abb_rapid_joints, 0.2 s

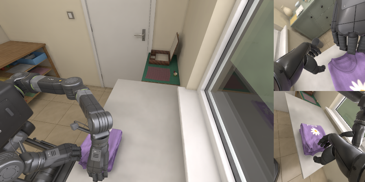R joints 73 42 -56 124 -112 75 -150, 434 -62 160, 0 13 -99, 70 70 9, 47, tips 15 16 124, 21 78 125, 4 78 125, -12 78 122, -28 80 109. L joints 100 0 -82 45 106 -78 -46, 583 -71 166, 0 16 -99, 0 99 16, 47, tips 15 -15 124, 21 -78 126, 4 -78 126, -13 -78 122, -27 -80 109. Torso joints 221. Base. Camera 763 -232 749, -11 74 -66, 99 16 1
T_ROB_R: MoveAbsJ [72.7,42.4,-56.1,123.7,-111.9,74.7,-149.8], vmax, fine, tool0;
T_ROB_R: g_MoveTo 47.2;
T_ROB_R: Set_thumb [14.9,15.6,124.4];
T_ROB_R: Set_index [20.9,77.8,125.2];
T_ROB_R: Set_middle [4.1,77.7,125.1];
T_ROB_R: Set_ring [-12.4,78.4,121.6];
T_ROB_R: Set_little [-27.7,80.0,109.5];
T_ROB_L: MoveAbsJ [99.7,-0.4,-82.3,44.7,106.3,-77.9,-45.9], vmax, fine, tool0;
T_ROB_L: g_MoveTo 47.4;
T_ROB_L: Set_thumb [15.0,-15.4,124.1];
T_ROB_L: Set_index [21.2,-77.8,125.5];
T_ROB_L: Set_middle [3.7,-77.8,125.6];
T_ROB_L: Set_ring [-12.6,-78.4,121.5];
T_ROB_L: Set_little [-27.3,-80.1,109.2];
Set_torso [220.9];
Set_base [0.0,0.0,0.0];

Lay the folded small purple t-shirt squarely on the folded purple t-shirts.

T_ROB_R: MoveAbsJ [75.2,42.1,-55.6,124.1,-111.0,77.5,-147.8], vmax, fine, tool0;
T_ROB_R: g_MoveTo 47.5;
T_ROB_R: Set_thumb [15.0,15.4,124.4];
T_ROB_R: Set_index [20.9,78.0,125.1];
T_ROB_R: Set_middle [4.1,77.6,125.1];
T_ROB_R: Set_ring [-12.1,77.7,121.3];
T_ROB_R: Set_little [-28.2,79.8,109.2];
T_ROB_L: MoveAbsJ [100.9,2.9,-80.6,47.3,106.8,-78.8,-44.6], vmax, fine, tool0;
T_ROB_L: g_MoveTo 47.1;
T_ROB_L: Set_thumb [15.1,-15.6,124.0];
T_ROB_L: Set_index [21.3,-78.2,125.5];
T_ROB_L: Set_middle [4.0,-78.3,125.5];
T_ROB_L: Set_ring [-12.9,-77.6,122.1];
T_ROB_L: Set_little [-27.3,-80.1,109.1];
Set_base [0.0,0.1,0.0];
